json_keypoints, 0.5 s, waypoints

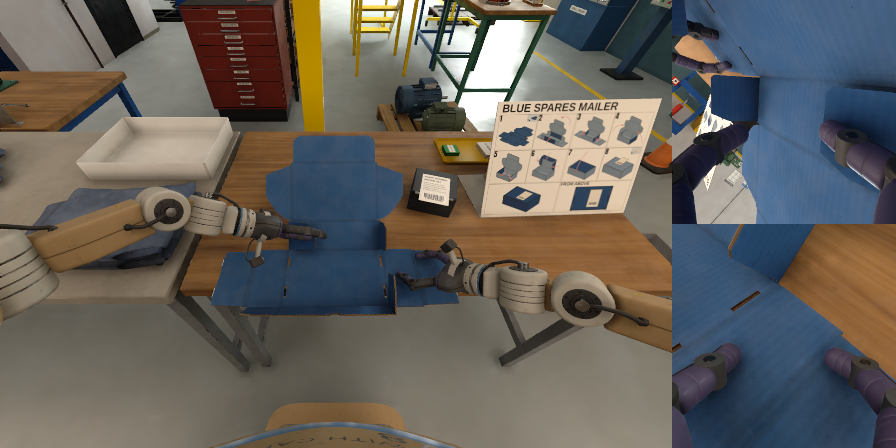R 445 -182 16, 57 55 -60, 70 -72 0, 59, tips 0 -39 146, 0 37 147. L 489 53 73, 20 -83 -52, 47 55 -69, 50, tips 0 33 146, 0 -33 146. Base. Head 0 49. Camera 95 0 567, 66 0 -75, 0 -100 0
{"right": {"points": [375.8, -248.2, 88.3, 417.3, -153.2, 16.0, 472.3, -210.0, 16.2], "thumb": [0.0, -38.8, 146.2], "index": [0.0, 36.9, 146.8]}, "left": {"points": [464.9, 152.3, 135.2, 505.5, 72.1, 48.4, 472.7, 33.6, 96.7], "thumb": [0.0, 33.2, 145.6], "index": [0.0, -33.4, 146.3]}, "base": [0.0, 0.0, 0.000], "head": [0.001, 0.850]}

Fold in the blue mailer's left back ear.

{"right": {"points": [375.3, -247.6, 79.4, 413.9, -152.2, 5.3, 471.5, -210.9, 5.3], "thumb": [0.0, -39.8, 146.7], "index": [0.0, 39.5, 147.3]}, "left": {"points": [469.7, 141.6, 127.2, 512.6, 65.2, 37.9, 480.3, 23.9, 86.0], "thumb": [0.0, 34.1, 146.6], "index": [0.0, -33.7, 146.4]}, "base": [0.0, -0.1, 0.000]}
